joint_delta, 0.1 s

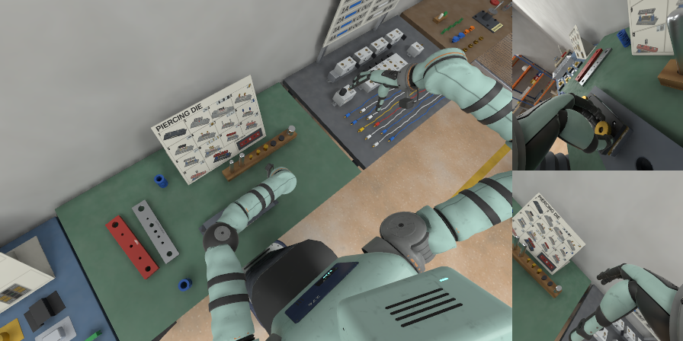R joints 43 127 -29 111 136 -67 33, 376 -441 1303, 0 0 -100, 100 0 0, 81, tips 13 -10 103, 20 89 104, 5 90 105. L joints 81 -3 -90 65 126 -139 -139, 380 -56 935, 0 0 -100, -16 -99 0, 24, tips 14 -20 105, 21 -57 105, 5 -57 105. Torso joints 356. Base. Camera 243 118 1844, 24 -28 -93, -61 -79 8

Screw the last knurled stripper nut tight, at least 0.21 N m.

R501501498500500501498500t500500500i500500500m500500500 L521470483388615521600503t499501500i500497500m500497500 B500500500
